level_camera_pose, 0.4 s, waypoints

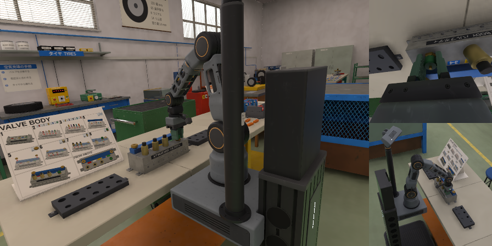R -58 313 989, 0 100 1, -66 0 -75, 25. Base. Camera 1262, -2 24 97, 100 7 0
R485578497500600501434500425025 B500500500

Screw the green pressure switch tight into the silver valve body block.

R486578497500600501437500423035
